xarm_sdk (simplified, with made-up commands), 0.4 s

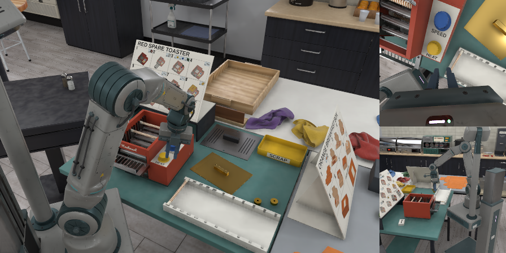R 375 200 176, -17 6 -98, 92 -35 -18, 18. Base. Camera 136 -634 913, 28 77 -58, 94 -35 0
arm.set_servo_cartesian([374.5, 200.5, 176.5, -169.7, 0.4, 69.3])
arm.set_gripper_position(140)
base.move(0.0, 0.0, 0.0)

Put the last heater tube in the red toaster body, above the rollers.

arm.set_servo_cartesian([379.3, 169.4, 102.8, -166.9, 0.2, 51.0])
